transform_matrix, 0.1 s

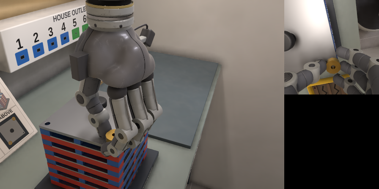R 482 290 200, 0 0 -100, -100 3 0, 23, tips 0 -21 175, 30 17 176, 0 25 178, -30 14 176. Base. Camera 270 530 462, 47 -72 -51, -82 -57 4
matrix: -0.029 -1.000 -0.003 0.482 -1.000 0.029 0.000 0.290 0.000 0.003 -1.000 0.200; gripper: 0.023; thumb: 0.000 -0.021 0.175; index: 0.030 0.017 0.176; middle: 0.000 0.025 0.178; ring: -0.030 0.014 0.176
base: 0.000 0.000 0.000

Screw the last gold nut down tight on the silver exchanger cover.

matrix: -0.418 -0.909 0.001 0.481 -0.909 0.418 -0.007 0.288 0.006 -0.004 -1.000 0.201; gripper: 0.008; thumb: 0.000 -0.010 0.171; index: 0.030 0.015 0.175; middle: 0.000 0.013 0.175
